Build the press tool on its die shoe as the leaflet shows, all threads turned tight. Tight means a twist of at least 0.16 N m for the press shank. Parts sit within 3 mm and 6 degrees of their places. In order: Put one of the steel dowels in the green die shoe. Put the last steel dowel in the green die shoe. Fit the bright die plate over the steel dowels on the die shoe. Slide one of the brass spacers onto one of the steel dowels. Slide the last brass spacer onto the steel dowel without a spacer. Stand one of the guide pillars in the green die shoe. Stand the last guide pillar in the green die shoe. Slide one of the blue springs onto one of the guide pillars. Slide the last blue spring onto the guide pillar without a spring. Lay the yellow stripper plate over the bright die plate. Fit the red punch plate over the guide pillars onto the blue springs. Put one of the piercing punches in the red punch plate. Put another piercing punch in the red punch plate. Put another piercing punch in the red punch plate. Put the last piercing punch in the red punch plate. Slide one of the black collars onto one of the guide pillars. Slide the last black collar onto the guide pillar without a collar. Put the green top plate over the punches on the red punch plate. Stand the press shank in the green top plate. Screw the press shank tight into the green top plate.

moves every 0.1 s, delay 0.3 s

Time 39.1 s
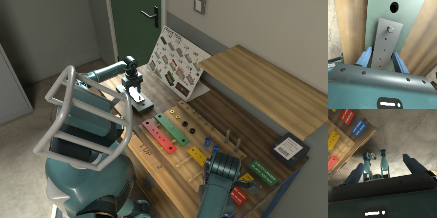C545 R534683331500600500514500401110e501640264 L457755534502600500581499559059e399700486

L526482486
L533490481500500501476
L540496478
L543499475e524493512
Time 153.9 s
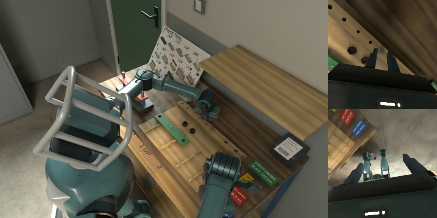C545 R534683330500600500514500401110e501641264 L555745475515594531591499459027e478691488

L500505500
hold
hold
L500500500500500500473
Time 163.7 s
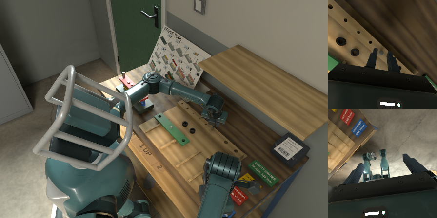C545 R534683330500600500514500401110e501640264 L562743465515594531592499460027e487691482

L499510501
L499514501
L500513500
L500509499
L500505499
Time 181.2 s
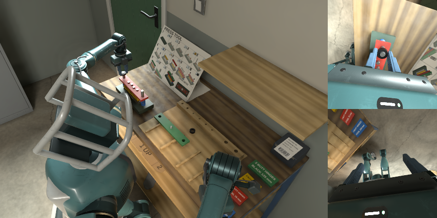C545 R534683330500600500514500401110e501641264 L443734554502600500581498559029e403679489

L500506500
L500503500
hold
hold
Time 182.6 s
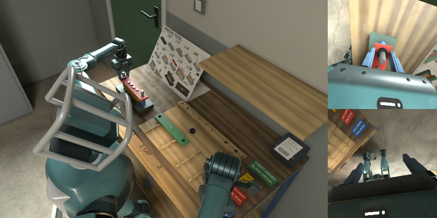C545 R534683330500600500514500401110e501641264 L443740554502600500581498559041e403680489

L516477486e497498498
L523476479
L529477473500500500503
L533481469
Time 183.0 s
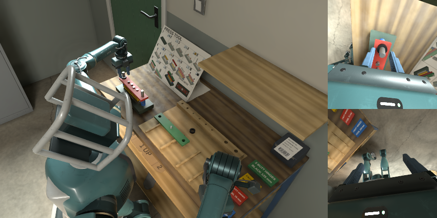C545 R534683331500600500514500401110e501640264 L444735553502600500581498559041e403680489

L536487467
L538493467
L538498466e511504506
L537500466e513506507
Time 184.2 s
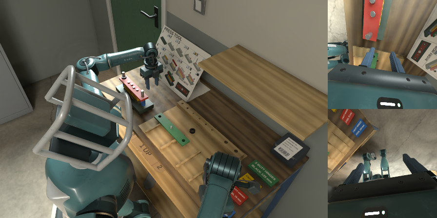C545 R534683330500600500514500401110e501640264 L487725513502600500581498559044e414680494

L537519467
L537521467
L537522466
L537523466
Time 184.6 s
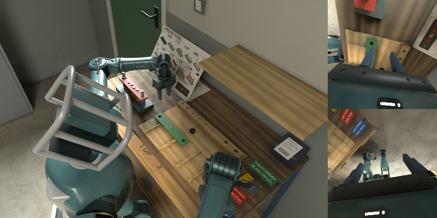C545 R534683330500600500514500401110e501640264 L503731499501600500581499559044e428683498

L536523467
L536522467
L534520470e540512491
L529519474500500500500e535510490
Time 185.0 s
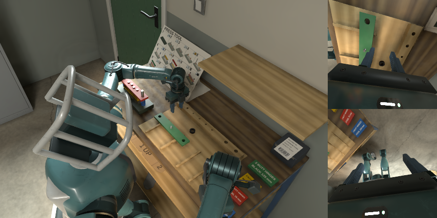C545 R534683330500600500514500401110e501640264 L519740485501600500581499559044e444689498

L523516480e527508491
L514514486
L508511493
L503508497
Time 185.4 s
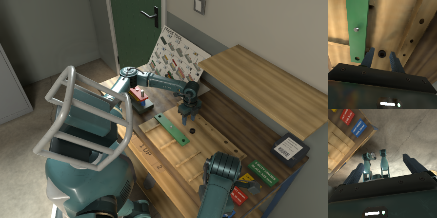C545 R534683330500600500514500401110e501640264 L533749472501600500581499559044e461694495

L501504499
hold
hold
L500502500
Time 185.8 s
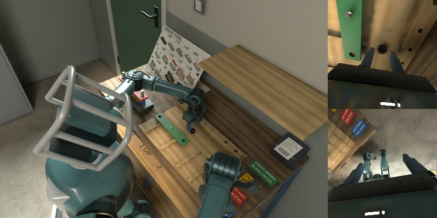C545 R534683330500600500514500401110e501641264 L537754468501600500581499559044e466697493

L500505501
L499510501
L499513500
L500512500
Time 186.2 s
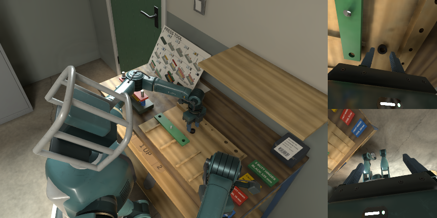C545 R534683330500600500514500401110e501640264 L538754468501600500581499559044e466697493

L500509500
L500505500
hold
hold
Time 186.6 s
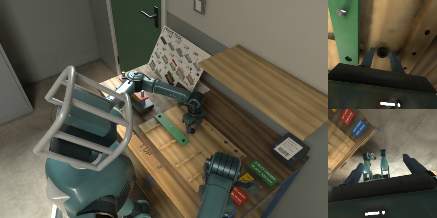C545 R534683331500600500514500401110e501641264 L537759468501600500581499559044e466698492

L500500500499500500474
hold
L500500501500500500500
hold
hold
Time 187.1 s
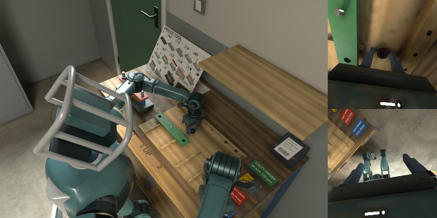C545 R534683330500600500514500401110e501641264 L537760468501600499581499559042e466699492

hold
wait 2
L500497500
L500494500
L497489501
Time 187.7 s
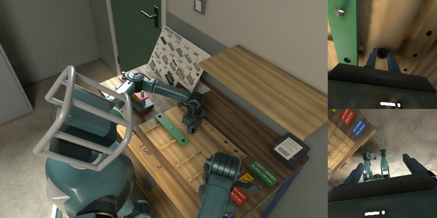C545 R534683330500600500514500401110e501641264 L537760469501600499581499559029e466698492

L493484503
L484479507
L475476511
L466474516
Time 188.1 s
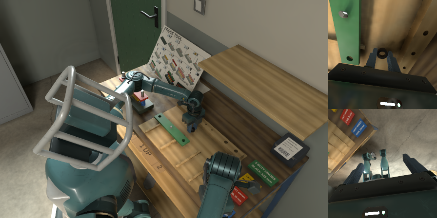C545 R534683330500600500514500401110e501641264 L536757469501600500581499559029e465698493

L461472519
L458471521
L458471523
L459472524
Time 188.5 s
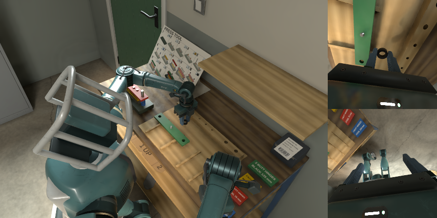C545 R534683331500600500514500401110e501641264 L525747474502600500581499559029e455693496

L461474525
L462476525
L463479526
L464483527
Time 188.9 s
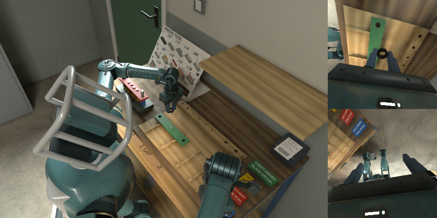C545 R534683331500600500514500401110e501641264 L507735484502600500581499559029e435686498

L465488528e465493490
L466494529e467496489
L467498529e472497489
L469500529
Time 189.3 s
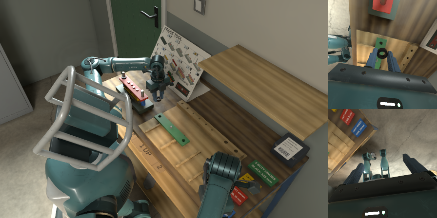C545 R534683330500600500514500401110e501641264 L492726495502600500581499559029e418681495

L472501528
L478503523
L484503518
L491503511
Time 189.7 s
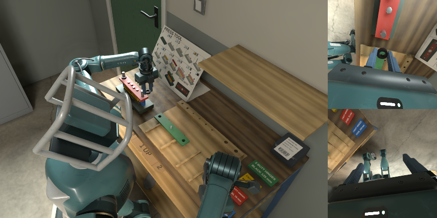C545 R534683331500600500514500401110e501640264 L478726507502600500581499559029e406679491

L495502505
L499502502
hold
L500501500
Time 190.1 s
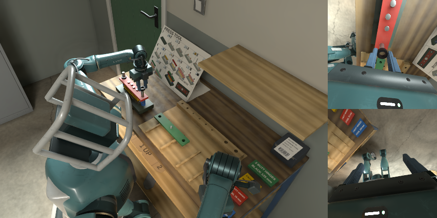C545 R534683331500600500514500401110e501640264 L472727514501600500581499559029e401678488

hold
hold
hold
hold
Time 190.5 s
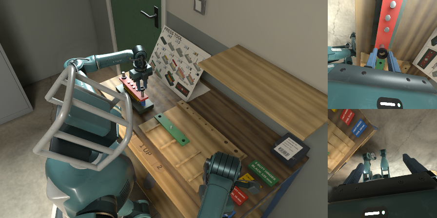C545 R534683331500600500514500401110e501640264 L472727514501600500581499559029e401677488

L500501499
L500503499500500499500
L500505499
L500507499
L500509499
L500512500
L500514500
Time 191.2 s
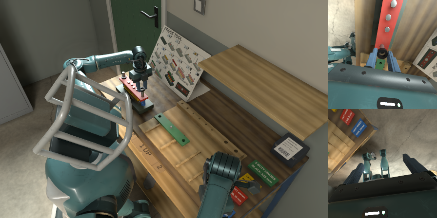C545 R534683330500600500514500401110e501640264 L472729514502600500581498559029e400677488

L500515500
L500515500
L500513500
L500510500
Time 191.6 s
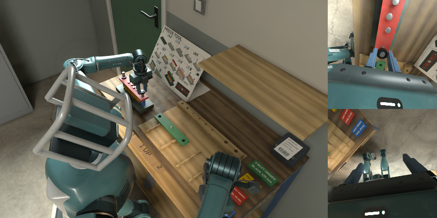C545 R534683331500600500514500401110e501640264 L472733514502600500581498559029e400677488

L500506500e499504500
L500503500
hold
hold
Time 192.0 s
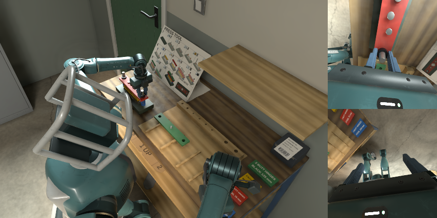C545 R534683331500600500514500401110e501640264 L472739514502600500581498559029e401677488

L500501500499500500512
hold
hold
hold
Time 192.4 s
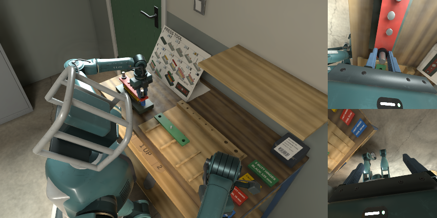C545 R534683330500600500514500401110e501640264 L472740514502600500581498559029e400678488

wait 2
L501498500
L502494498
L506490494
L511488488
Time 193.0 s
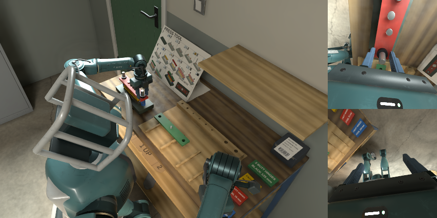C545 R534683330500600500514500401110e501640264 L472740514502600499581499559041e401678488

L518489480500500500520
L524492472
L529495466
L532498463
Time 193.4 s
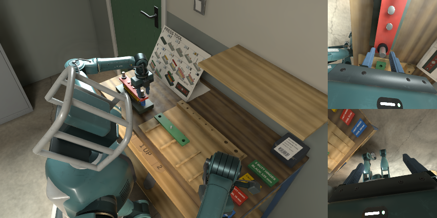C545 R534683330500600500514500401110e501640264 L474736511502600499581499559041e402678488

L534499461
L535500461501500500500
L534501461
L533502462
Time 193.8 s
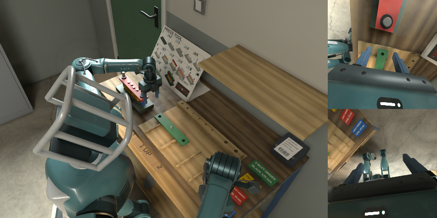C545 R534683330500600500514500401110e501640264 L486734498502600499581499559061e410679492

L531509465
L527520470500500501500
L520529477
L513534485
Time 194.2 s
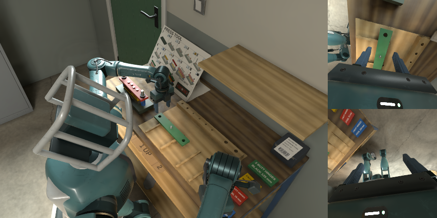C545 R534683330500600500514500401110e501640264 L500734481502600500581498559061e426683497

L507531492
L503525496
L500516499
hold
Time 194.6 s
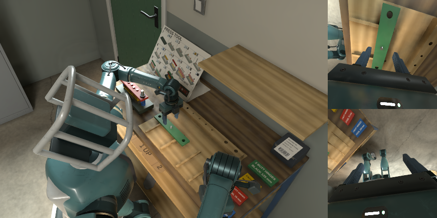C545 R534683330500600500514500401110e501640264 L509745471500600500581500559061e439688498

hold
hold
L501502500
L500505500
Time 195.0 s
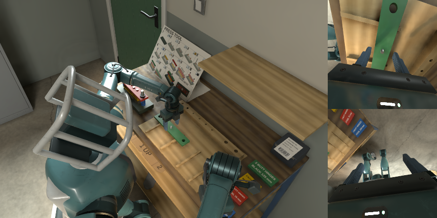C545 R534683331500600500514500401110e501640264 L510752470501600500581499559061e440689498

L500510500
L500514500499500499500
L499514500
L499511501
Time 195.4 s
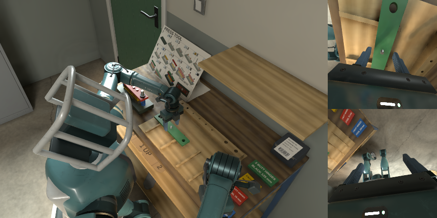C545 R534683330500600500514500401110e501640264 L510754470501600500581499559061e441690498

hold
hold
hold
L500500500500500500475
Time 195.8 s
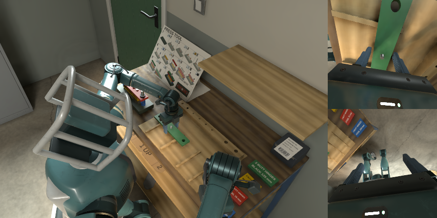C545 R534683330500600500514500401110e501640264 L510759470502600499581499559061e440690498

hold
hold
hold
hold
hold
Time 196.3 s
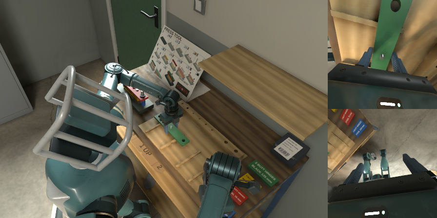C545 R534683330500600500514500401110e501640264 L510759470502600499581499559049e440690498

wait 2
L500493500
L500485500
L501470500
L500460500
L497450504
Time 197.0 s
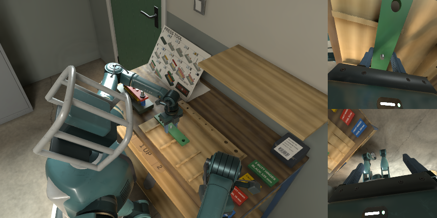C545 R534683331500600500514500401110e501641264 L510758470501600499581500559048e440690498

L492449511
L484453520
L477459528
L471469536e463490496
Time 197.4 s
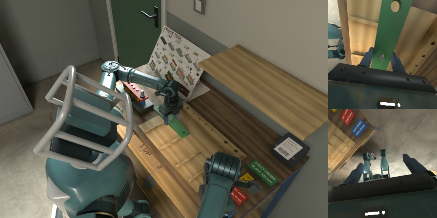C545 R534683331500600500514500401110e501640264 L509742472502600499581499559048e438688498

L467480540e460494494
L464490543
L464494543
L464497543
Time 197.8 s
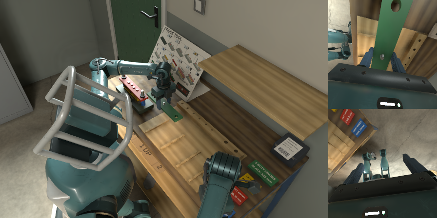C545 R534683331500600500514500401110e501641264 L498728484502600499581499559048e426683497

L465497542
L465497542
L464497543e480498490
L465497543e483499491
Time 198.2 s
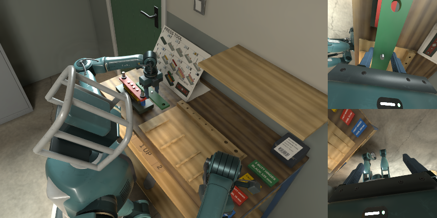C545 R534683331500600500514500401110e501640264 L483726502502600499581499559048e410680493

L466497542e489500494
L469497537
L473498531
L481499522
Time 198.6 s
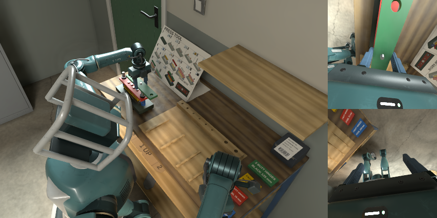C545 R534683331500600500514500401110e501641264 L468727521502600499581499559048e401679488

L489500514
L495500507
L498500502
L500498499500501500500
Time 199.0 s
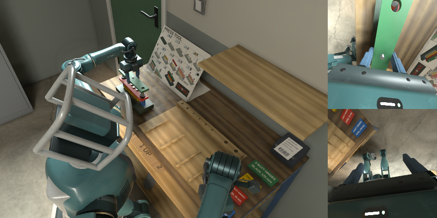C545 R534683331500600500514500401110e501640264 L458728533502600499581499559048e398679487

hold
hold
hold
hold
